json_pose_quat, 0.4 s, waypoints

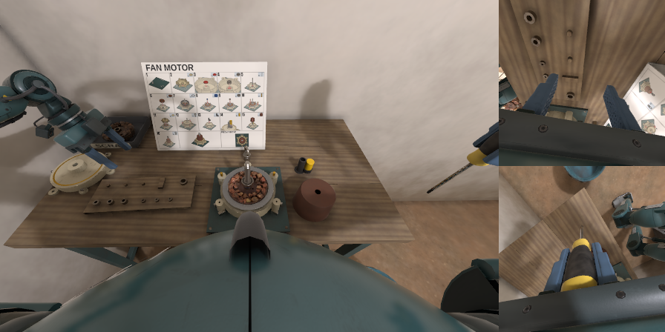R 309 -390 292, 1 3 -100, -94 35 0, 29. L 457 380 120, -3 -36 -93, 100 -8 0, 64. Base. Head 0 50. Camera 106 0 491, 64 0 -77, 0 -100 0
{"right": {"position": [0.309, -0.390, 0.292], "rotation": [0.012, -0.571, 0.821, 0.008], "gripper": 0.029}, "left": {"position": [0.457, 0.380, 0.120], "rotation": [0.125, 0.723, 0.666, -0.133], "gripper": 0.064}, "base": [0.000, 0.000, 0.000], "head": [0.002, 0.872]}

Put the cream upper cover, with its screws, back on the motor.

{"right": {"position": [0.309, -0.390, 0.293], "gripper": 0.000}, "left": {"position": [0.480, 0.529, 0.119], "rotation": [0.037, 0.710, 0.702, -0.030]}}
